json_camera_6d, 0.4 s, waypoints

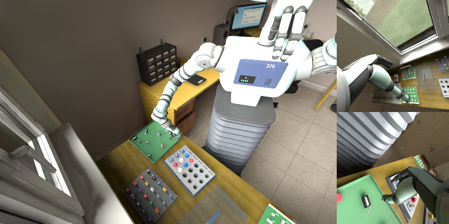R 46 159 988, 5 71 70, 88 30 -36, 24, tips 12 14 105, 13 65 105, 5 36 62. L 223 -142 321, 5 71 70, 30 -68 67, 81, tips 13 10 103, 18 -89 104, 3 -90 105. Base. Camera 875, -5 -71 -70
{"right": {"position": [0.046, 0.159, 0.988], "rotation": [0.467, -0.639, 0.611, 0.883, 0.298, -0.364], "gripper": 0.024, "thumb": [0.012, 0.014, 0.105], "index": [0.013, 0.065, 0.105], "middle": [0.005, 0.036, 0.062]}, "left": {"position": [0.223, -0.142, 0.321], "rotation": [-0.953, -0.177, 0.247, 0.300, -0.683, 0.666], "gripper": 0.081, "thumb": [0.013, 0.010, 0.103], "index": [0.018, -0.089, 0.104], "middle": [0.003, -0.090, 0.105]}, "base": [0.000, 0.000, 0.000]}

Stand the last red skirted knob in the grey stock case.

{"right": {"position": [0.019, 0.107, 1.068], "rotation": [0.732, -0.507, 0.455, 0.679, 0.492, -0.545], "gripper": 0.024, "thumb": [0.013, 0.014, 0.105], "index": [0.013, 0.065, 0.105], "middle": [0.005, 0.036, 0.063]}, "left": {"position": [0.224, -0.143, 0.322], "rotation": [-0.953, -0.177, 0.247, 0.299, -0.682, 0.667], "gripper": 0.081, "thumb": [0.013, 0.010, 0.103], "index": [0.018, -0.089, 0.104], "middle": [0.003, -0.090, 0.105]}, "base": [0.000, 0.000, 0.000]}
